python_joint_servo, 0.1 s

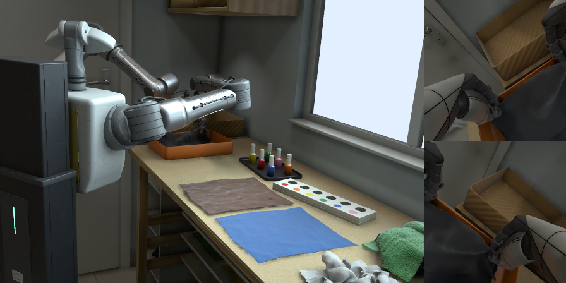R joints 92 37 -78 77 98 -61 -1, 747 -30 60, -9 -15 -99, 52 84 -17, 0, tips 19 50 133, 24 65 134, 6 57 139, -12 55 132. L joints 118 40 -107 116 95 -81 150, 588 64 63, -8 -13 -99, -53 -84 15, 0, tips 20 -57 132, 24 -71 135, 6 -70 132, -11 -71 131. Torso joints 529. Base. Camera -910 -1016 517, 84 47 -25, 50 -86 5
right.servo_j([1.609, 0.654, -1.370, 1.342, 1.718, -1.058, -0.011])
right.gripper.move(0.000)
right.move_thumb(0.019, 0.050, 0.133)
right.move_index(0.024, 0.065, 0.134)
right.move_middle(0.006, 0.057, 0.139)
right.move_ring(-0.012, 0.055, 0.132)
left.servo_j([2.052, 0.694, -1.875, 2.021, 1.663, -1.409, 2.620])
left.gripper.move(0.000)
left.move_thumb(0.020, -0.057, 0.132)
left.move_index(0.024, -0.071, 0.135)
left.move_middle(0.006, -0.070, 0.132)
left.move_ring(-0.011, -0.071, 0.131)
torso.move(0.529)
base.move(0.000, 0.000, 0.000)

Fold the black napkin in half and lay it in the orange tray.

right.servo_j([1.608, 0.650, -1.370, 1.333, 1.721, -1.061, -0.017])
right.move_thumb(0.020, 0.061, 0.129)
right.move_index(0.024, 0.062, 0.133)
right.move_middle(0.006, 0.047, 0.133)
left.servo_j([2.037, 0.699, -1.875, 2.021, 1.659, -1.392, 2.616])
left.move_thumb(0.020, -0.064, 0.129)
left.move_index(0.024, -0.064, 0.133)
left.move_middle(0.007, -0.077, 0.134)
left.move_ring(-0.011, -0.070, 0.131)
